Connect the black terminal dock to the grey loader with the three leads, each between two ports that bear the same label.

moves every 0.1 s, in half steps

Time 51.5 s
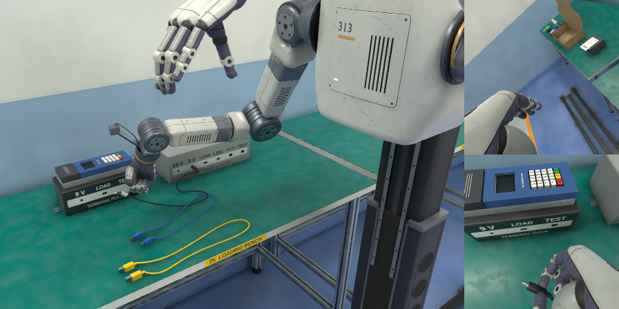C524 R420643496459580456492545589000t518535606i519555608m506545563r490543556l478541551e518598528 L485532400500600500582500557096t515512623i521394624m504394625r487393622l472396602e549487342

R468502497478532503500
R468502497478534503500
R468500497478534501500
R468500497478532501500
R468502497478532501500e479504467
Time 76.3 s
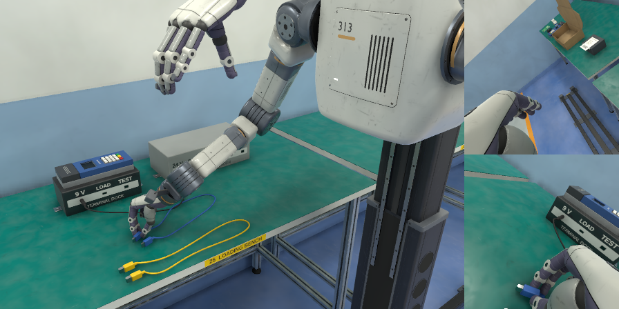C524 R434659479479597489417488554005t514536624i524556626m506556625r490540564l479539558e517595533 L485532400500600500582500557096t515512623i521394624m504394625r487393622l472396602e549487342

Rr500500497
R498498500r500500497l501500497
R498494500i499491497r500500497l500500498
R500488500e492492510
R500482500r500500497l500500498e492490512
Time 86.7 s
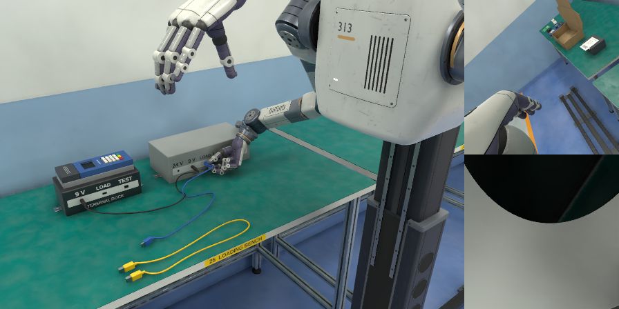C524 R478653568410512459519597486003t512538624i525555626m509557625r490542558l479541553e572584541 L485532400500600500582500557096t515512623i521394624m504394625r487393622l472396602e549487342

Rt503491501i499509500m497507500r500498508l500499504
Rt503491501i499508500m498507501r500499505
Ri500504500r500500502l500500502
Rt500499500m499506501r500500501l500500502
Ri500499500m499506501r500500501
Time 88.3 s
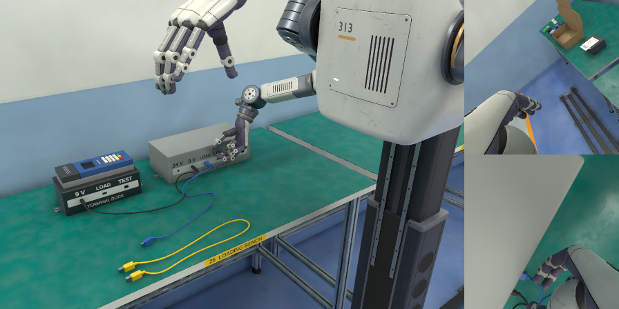C524 R485640568416537460540592501024t515527624i524566625m506566625r490540566l479539560e582569548 L485532400500600500582500557096t515512623i521394624m504394625r487393622l472396602e549487342

R479484455526476495500e502498498
R472494445526472501500
R472496443526470503500e496512492
R472496441526470503500e494528484
R472498441528470503500e492524488
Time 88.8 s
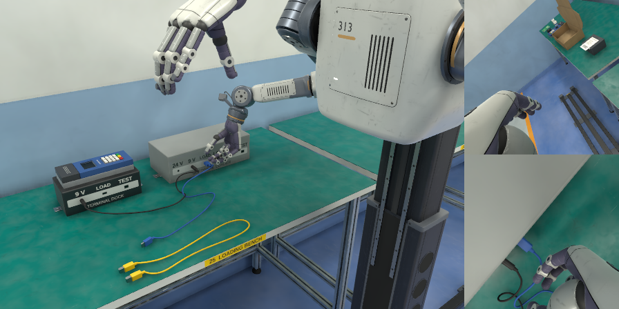C524 R478638553428549450536587534024t515527624i524566625m506566625r490540566l479539560e582571547 L485532400500600500582500557096t515512623i521394624m504394625r487393622l472396602e549487342

R470498439528470503500
R468496439528470503500
R470498441526470503500e484530484
R472498441526470503500e481538477
R470498439526472503500
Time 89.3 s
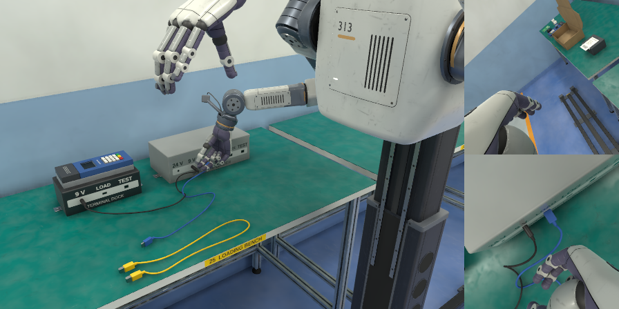C524 R471638537441560446520576562024t515527624i524566625m506566625r490540566l479539560e578577544 L485532400500600500582500557096t515512623i521394624m504394625r487393622l472396602e549487342

R470496439526470503500
R470496441526470503500
R472498441528470503500
R470498439528470503500
R470498439526470503500e456518507
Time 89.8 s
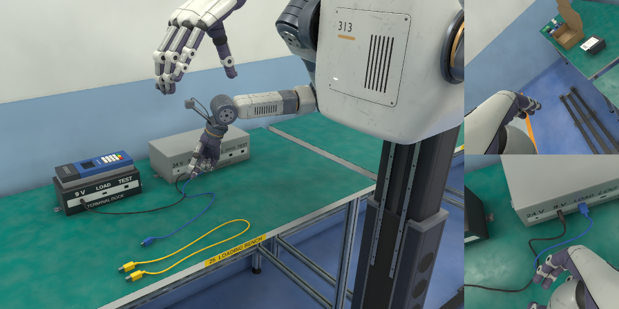C524 R465637523452571448501560580024t515527624i524566625m506566625r490540566l479539560e569582544 L485532400500600500582500557096t515512623i521394624m504394625r487393622l472396602e549487342

R470496437526470503500e452516507
R472496439526470503500e450518503
R472496437528470503500e446520499
R472498439528470503500e444520498
R472498439526470503500e440520496
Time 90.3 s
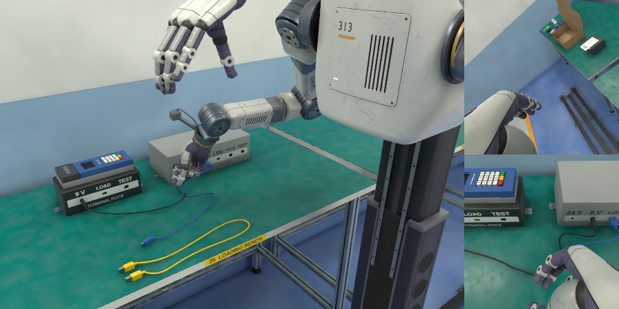C524 R457637506464582456474537589024t515527624i524566625m506566625r490540566l479539560e556587545 L485532400500600500582500557096t515512623i521394624m504394625r487393622l472396602e549487342

R472500439526470503500e438518494
R472502439526470503500e436518492
R474506443526470503500e440516490
R477514447526470503500e444514488
R479522451528470503500e448512483
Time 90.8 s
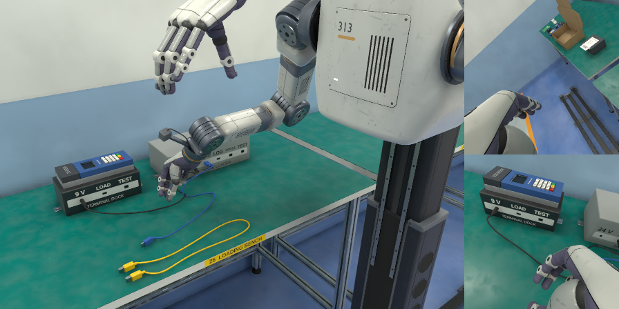C524 R451639492472591468450514585024t515527624i524566625m506566625r490540566l479539560e540592542 L485532400500600500582500557096t515512623i521394624m504394625r487393622l472396602e549487342

R479526453528470503500e451512481
R481528455526470503500e455512481
R481530455526470503500e457512479
R483530454526470503500e459512477
R483528458524472503500e463510477
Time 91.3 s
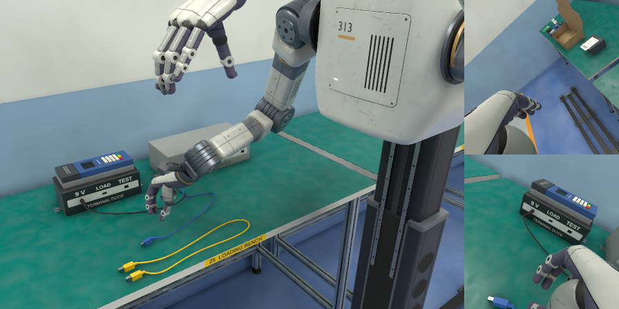C524 R447646482476595483430495572024t515527624i524566625m506566625r490540566l479539560e528595537 L485532400500600500582500557096t515512623i521394624m504394625r487393622l472396602e549487342

R485524462522474503500e467508477
R489518470518480504500
R493512480512488502500
R496508490
R498502498500498500500
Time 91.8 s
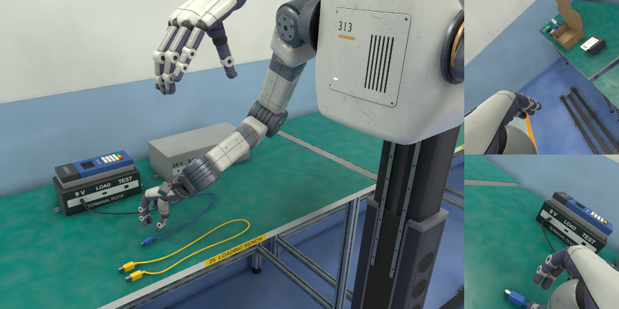C524 R444650475476597492421485559024t515527624i524566625m506566625r490540566l479539560e523597532 L485532400500600500582500557096t515512623i521394624m504394625r487393622l472396602e549487342

hold
hold
hold
R496512494498500498500
R490526488498500496500
R490538488498500496500
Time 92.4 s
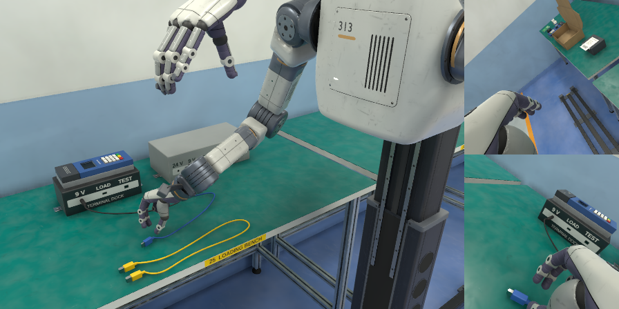C524 R443653475477597491420486559024t515527624i524566625m506566625r490540566l479539560e523597531 L485532400500600500582500557096t515512623i521394624m504394625r487393622l472396602e549487342

R494540492
R498530496498500498500
R498518498
hold
hold
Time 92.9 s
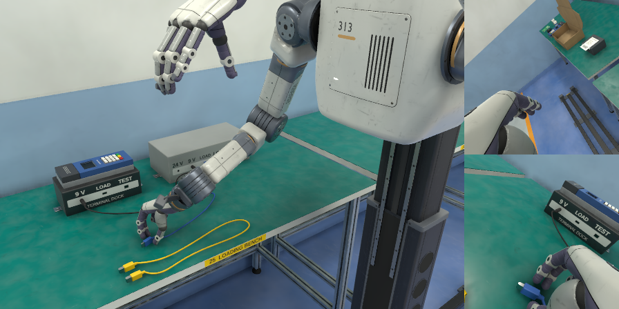C524 R442659473478597490420488559024t515527624i524566625m506566625r490540566l479539560e522599528 L485532400500600500582500557096t515512623i521394624m504394625r487393622l472396602e549487342

R500500500
Rt500505500i500495500m500496500
hold
Rt500505500i500495500m500496500
Rt500504500i500495500m501496500
Rt500504500i500495500m501496500
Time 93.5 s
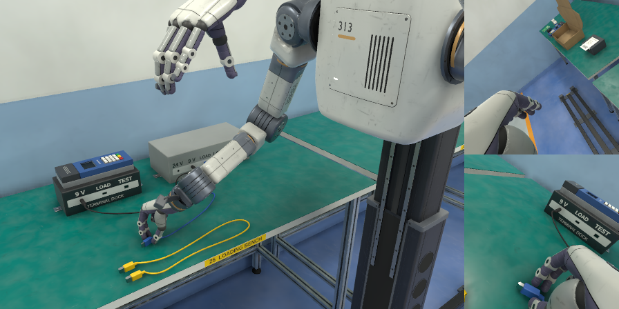C524 R442659473478597490420488559013t515533624i524560625m506561625r490540566l479539560e523599528 L485532400500600500582500557096t515512623i521394624m504394625r487393622l472396602e549487342

Rt500504500i500495500m500496500
Rt500504500i500495500m500496500
Rt500499500i500499500m500496501
Rm500496500
Ri499500499m500495500
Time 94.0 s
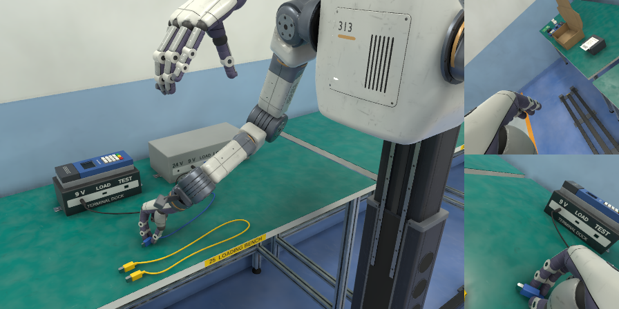C524 R442659473478597490420488559008t515534625i524557626m507556626r490540566l479539560e523599528 L485532400500600500582500557096t515512623i521394624m504394625r487393622l472396602e549487342

Rt500505499i499496499m500499499
Rt500511497i499494498m500498498r500500498l500500499
Rt501515495i499492498m499496497r500500497l500500497
Rt501515495m499494497l501500497
Rr500500497
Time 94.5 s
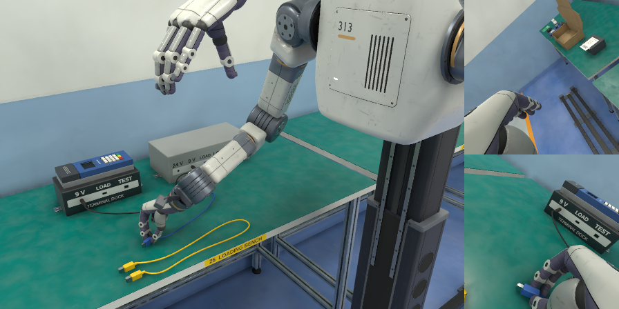C524 R442659473478597490420488559004t515536624i524556626m506555625r490540563l479539557e523599528 L485532400500600500582500557096t515512623i521394624m504394625r487393622l472396602e549487342

R500496500r500500497l501501497
R500492500
R500486500r500500497l500500498
R500478500r500501497l500500498e492494510
R500470500
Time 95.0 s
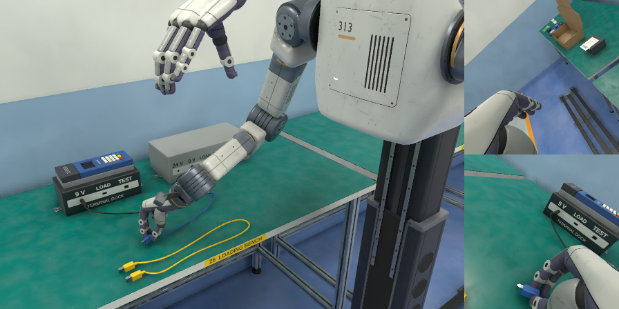C524 R442657473478597490420488559004t515536624i524556626m506555625r490540559l479540554e522598529 L485532400500600500582500557096t515512623i521394624m504394625r487393622l472396602e549487342

R500470500
R500476500r499501498l500501499
R500486500
R500494500
R500498500r500501499l500501499
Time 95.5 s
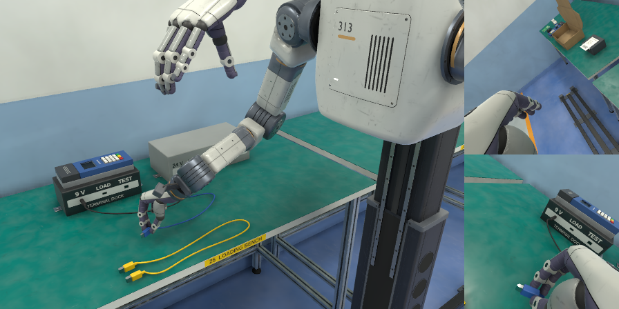C524 R442651473478597490420488559004t515536624i524556626m506555625r490541557l478541552e521597531 L485532400500600500582500557096t515512623i521394624m504394625r487393622l472396602e549487342

hold
hold
R498498502496504500500t502516495i498491497m500493497r500501500
R496496506492508500500t503521492i497489495m499491495
R494490510486512500500t503522492m499490495
R490486512478518499500i497488495
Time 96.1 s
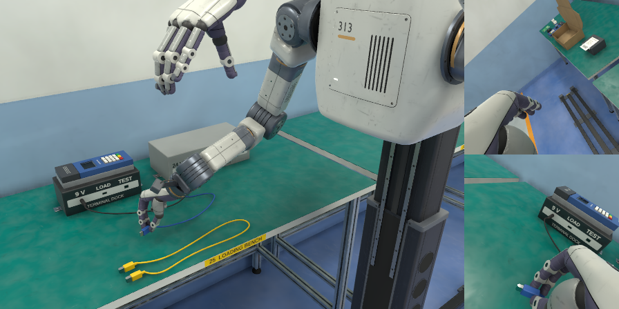C524 R441650474478596486423491564004t515536624i524555625m506555625r490543556l478542551e522597531 L485532400500600500582500557096t515512623i521394624m504394625r487393622l472396602e549487342

R488484514474522499500r500501499
R488484516472526499500
R488484516470526499500e512500504
R488482516470526497500
R486482516472526497500
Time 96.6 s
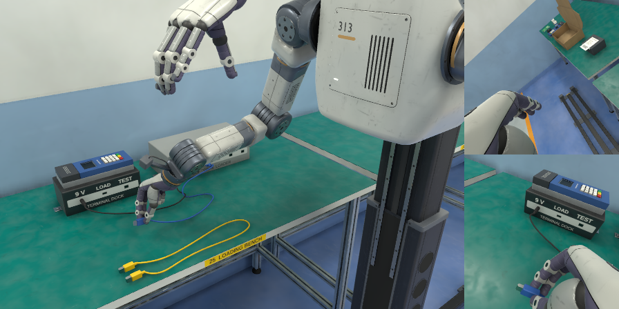C524 R438646477474591467439511578004t515537624i524556626m506555625r490543556l478542551e526598532 L485532400500600500582500557096t515512623i521394624m504394625r487393622l472396602e549487342

R488484516472526499500
R488486516472526499500
R488486516470524499500
R488488516470524499500
R487492518472526499500
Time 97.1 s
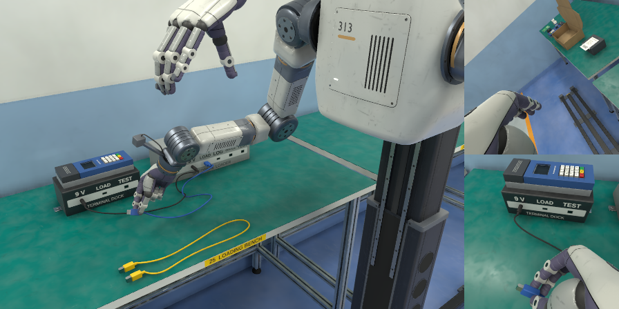C524 R435642481466581451458533584004t515537624i524556626m506555625r490543556l478542551e530599530 L485532400500600500582500557096t515512623i521394624m504394625r487393622l472396602e549487342

R487496520472526497500e512504492
R485500518470526499500e510504492
R485502520470526499500
R485502520470526499500
R483502520472526499500
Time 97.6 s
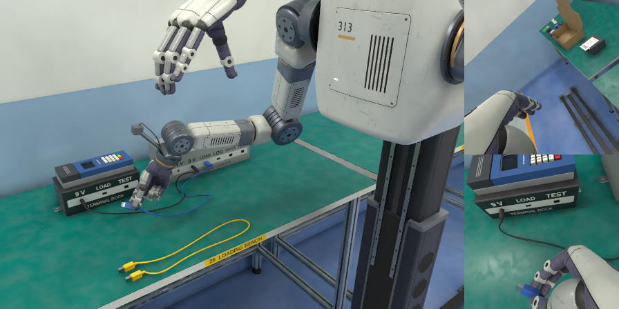C524 R431641486455567441478556580004t515537624i524556626m506555625r490543556l478542551e534601527 L485532400500600500582500557096t515512623i521394624m504394625r487393622l472396602e549487342

R483502518472526499500
R485504518472526497500
R485502518472526497500
R485502518470526499500
R485502518470526499500
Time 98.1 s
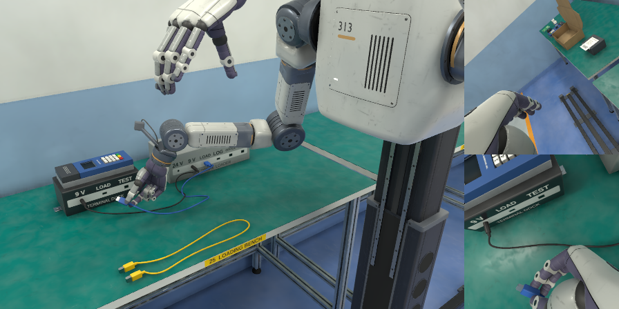C524 R426641490442552438496575566004t515537624i524556626m506555625r490543556l478542551e536603522 L485532400500600500582500557096t515512623i521394624m504394625r487393622l472396602e549487342

R485504518472526499500
R485504518472526499500e500506486
R484506516470526499500
R484508514470526499500
R486510512472524499500
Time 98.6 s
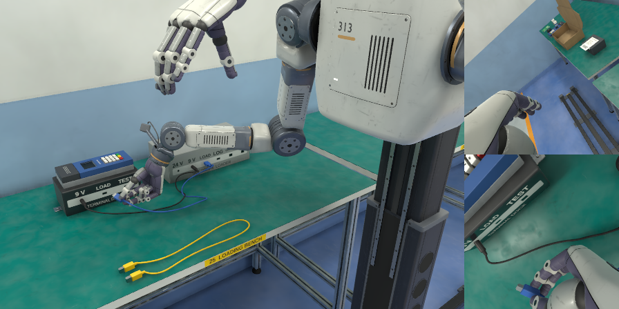C524 R421642495428537441510590543004t515537624i524556626m506555625r490543556l478542551e536605517 L485532400500600500582500557096t515512623i521394624m504394625r487393622l472396602e549487342

R488512512472526499500
R488512512470526499500e500502492
R488512510470526497500e498498506
R488512514472526497500e496498502
R488510512472524499500e498504484
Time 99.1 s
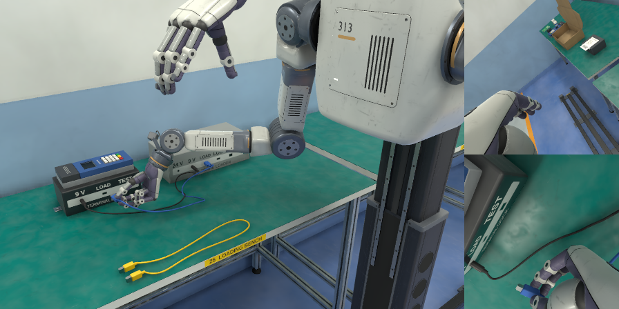C524 R418644498416524451519597515004t515537624i524556626m506555625r490543556l478542551e536606515 L485532400500600500582500557096t515512623i521394624m504394625r487393622l472396602e549487342

R488510510472524499500
R488510508476522499500
R490506506482516498500
R496504506488510498500
R498502504
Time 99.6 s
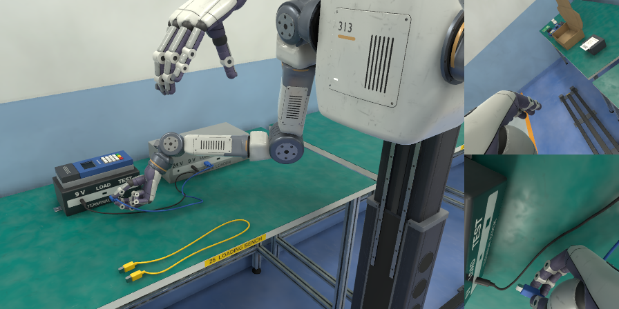C524 R415646501409517461520598495004t515537624i524556626m506555625r490543556l478542551e535607510 L485532400500600500582500557096t515512623i521394624m504394625r487393622l472396602e549487342

R500502500498502500500
R500500500
hold
hold
R490506512
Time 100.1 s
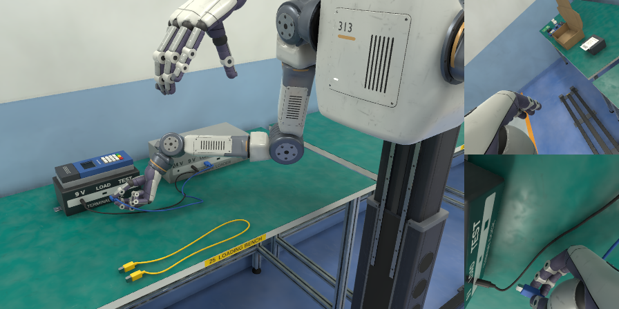C524 R415646501409516462520598492004t515537624i524556626m506555625r490543556l478542551e535607509 L485532400500600500582500557096t515512623i521394624m504394625r487393622l472396602e549487342

R481512529
R469518543
R465522549502500502500
R469522545
R477518535
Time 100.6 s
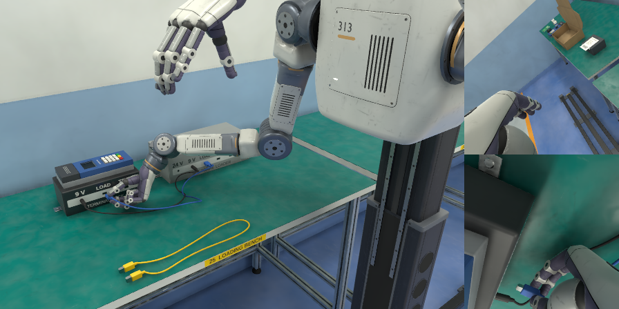C524 R408651511409516462519598493004t515537624i524556626m506555625r490543556l478542551e527605514 L485532400500600500582500557096t515512623i521394624m504394625r487393622l472396602e549487342

R487512522
R490506514
R494502508
R494500506
R496500504
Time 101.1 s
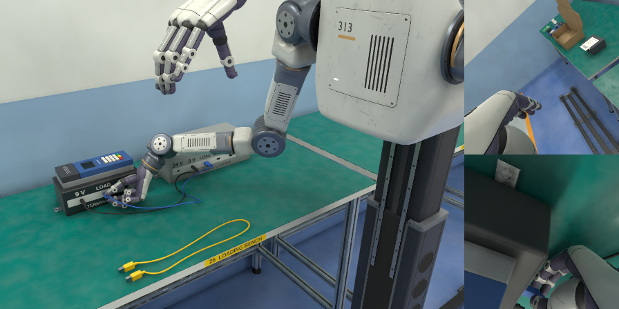C524 R405652514409516462519598493004t515537624i524556626m506555625r490543556l478542551e523604515 L485532400500600500582500557096t515512623i521394624m504394625r487393622l472396602e549487342

R496500504
R496500506
R496500508
R494500508
R494500510
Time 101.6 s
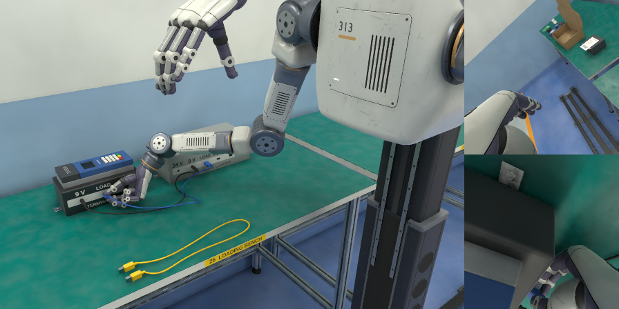C524 R405653515409516462520598493004t514537624i523555626m506555625r490543556l478542551e522604516 L485532400500600500582500557096t515512623i521394624m504394625r487393622l472396602e549487342

R494498508
R494498508
hold
hold
R492500510504500504500t506532485i497483493m499485492r500500501
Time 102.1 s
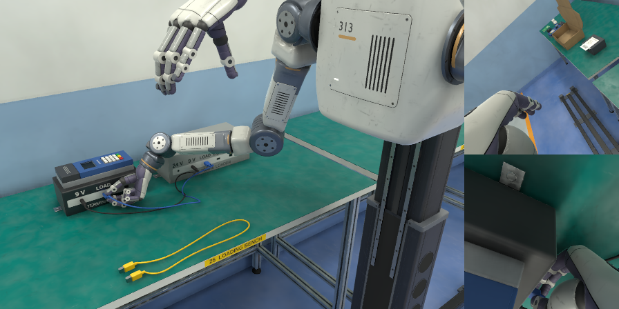C524 R405653516409516462520598493003t513537624i523555626m506555625r490543556l478542551e522604516 L485532400500600500582500557096t515512623i521394624m504394625r487393622l472396602e549487342

R492502510506500508500t507541477i495478489m499480488
R490500514t508541476
R488496516502502504500t508541476r500500499
R485494520i493478489m500479488
R485494520
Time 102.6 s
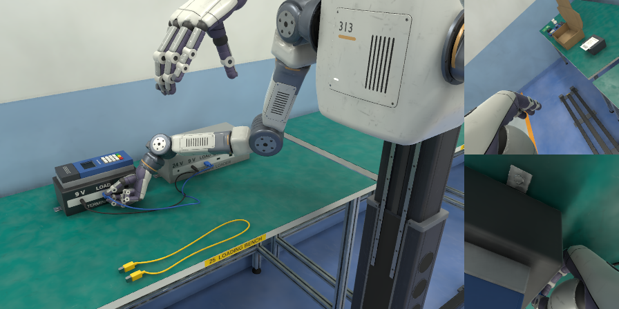C524 R404653517409514462517598496002t513538624i525555625m505555625r490543556l478542551e521604516 L485532400500600500582500557096t515512623i521394624m504394625r487393622l472396602e549487342

R485492520
R483490522
hold
hold
hold
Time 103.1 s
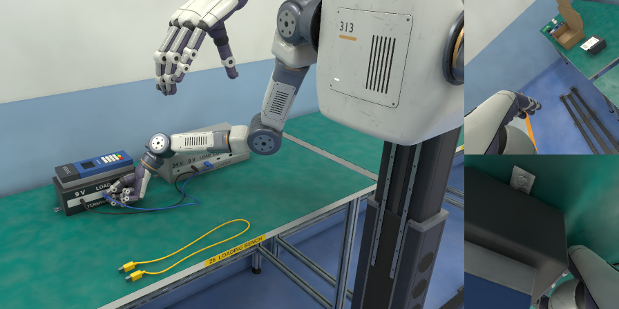C524 R403653517409515461518598495002t511538623i525555626m505556625r490543556l478542551e520603517 L486532399500600500582500557096t515512623i521394624m504394625r487393622l472396602e549487342

hold
R488492516
R490494512
R494494508
R498496502
R500496500
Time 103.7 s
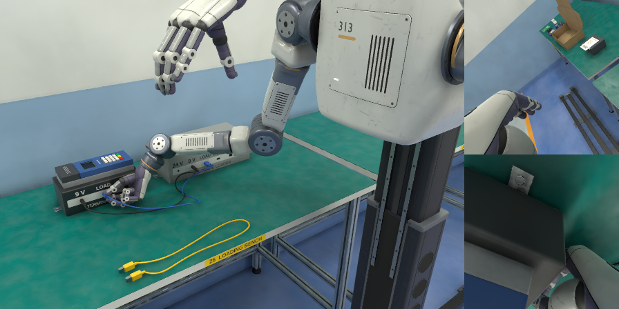C524 R404653517409514462517598496002t512538624i525555626m505555625r490543556l478542551e521604516 L485532400500600500583500556096t515512623i521394624m504394625r487393622l472396602e549487342

R502498496
hold
R502498498
R502498498500500502500
hold
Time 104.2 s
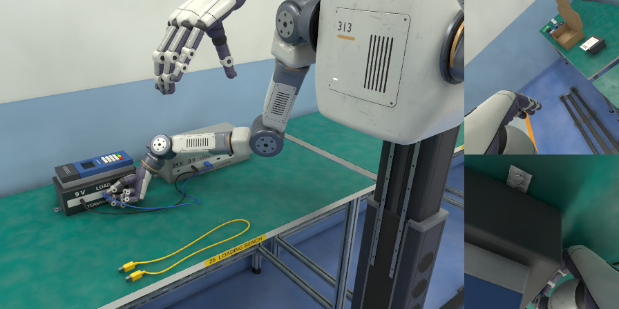C524 R404653517408514463516599496002t513538624i525555626m505555625r490543556l478542551e522604515 L485532400500600500583500556096t515512623i521394624m504394625r487393622l472396602e549487342

hold
Rt508538479i494480490m500480489r499500501
Rt505521491i496490495m500491494r500499502l501498502
Rt503500499i499503499m501503499r500498505l501498505
Rt502492501i500507500m501508500r500498508l501498507
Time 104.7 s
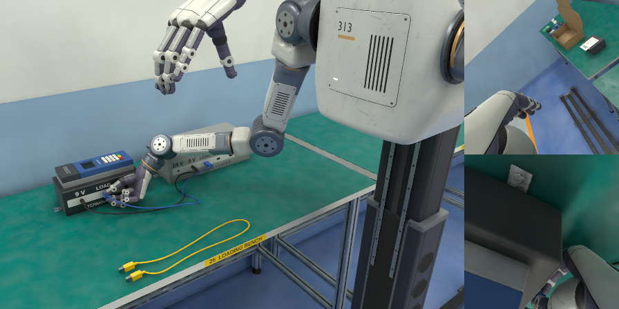C524 R404653517408513462516599496006t514537624i524558625m506558625r490541560l479539554e522604515 L485532400500600500582500557096t515512623i521394624m504394625r487393622l472396602e549487342

Rt502491501i500507500m501508501l500499506
Rt501492501i500506500m501507501r500499505
Rt500497500i500502500m501506501r500500502
Rt500501500r500500501
R504504502t500501500i500499500m500505500
R506504504e506498510
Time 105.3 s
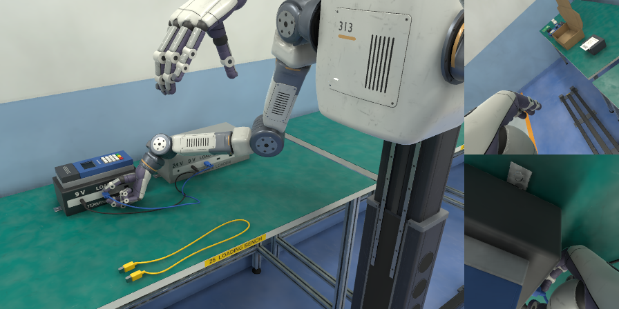C524 R404652516408513463515599496018t515530624i524564625m507563625r490540566l478539559e522604515 L485532400500600500582500557096t515512623i521394624m504394625r487393622l472396602e549487342

R512504506m500505501
R520502509
R526494511502500496500
R528482511504500490500
R522464505508500484500m500501500
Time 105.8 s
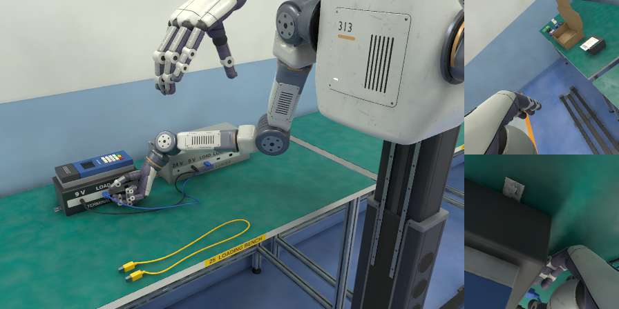C524 R408651518408515463518598497020t515530624i524564625m506567626r490540566l478539559e527604518 L485532400500600500583500557096t515512623i521394624m504394625r487393622l472396602e549487342

R516446502509498476500m500497500
R512440494513496472500t500497500i500503500m500499499
R512446488519492473500
R513462476523488479500
R515476464526480487500
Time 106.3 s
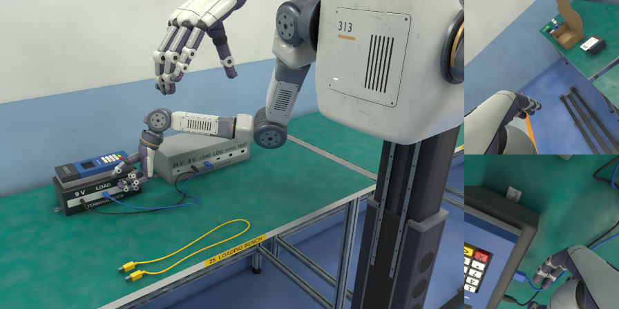C524 R412639517415538463537592509023t515528624i524566625m506566625r490540566l478539559e525601524 L485532400500600500582500557096t515512623i521394624m504394625r487393622l472396602e549487342

R517488456528474493500
R517494452528470497500
R517498450528470497500e494492514
R517498450528470497500e492492514
R517498450528472497500e488492512
